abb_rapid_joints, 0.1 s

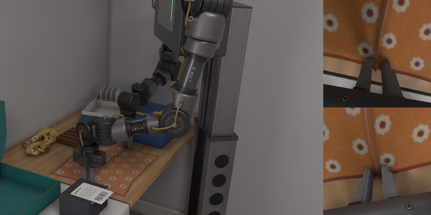R joints -13 11 -41 98 1 -81 -14, 232 -114 773, 0 0 -100, 82 -58 0, 16. L joints 7 2 -20 75 -29 -80 -77, 412 139 773, 0 0 -100, -82 58 0, 17. Torso joints 945. Base. Camera 516 1399 1560, -25 -90 -36, -97 24 7
T_ROB_R: MoveAbsJ [-13.0,11.4,-40.9,98.4,1.3,-81.2,-13.8], vmax, fine, tool0;
T_ROB_R: g_MoveTo 16.3;
T_ROB_L: MoveAbsJ [7.3,2.4,-19.8,75.5,-29.3,-80.2,-76.8], vmax, fine, tool0;
T_ROB_L: g_MoveTo 16.6;
Set_torso [945.0];
Set_base [0.0,0.0,0.0];

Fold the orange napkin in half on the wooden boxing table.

T_ROB_R: MoveAbsJ [-13.1,11.3,-40.5,98.1,1.1,-80.9,-14.0], vmax, fine, tool0;
T_ROB_R: g_MoveTo 13.1;
T_ROB_L: MoveAbsJ [7.3,2.3,-19.4,75.0,-29.5,-79.7,-77.0], vmax, fine, tool0;
T_ROB_L: g_MoveTo 13.5;
Set_base [0.1,0.0,0.0];
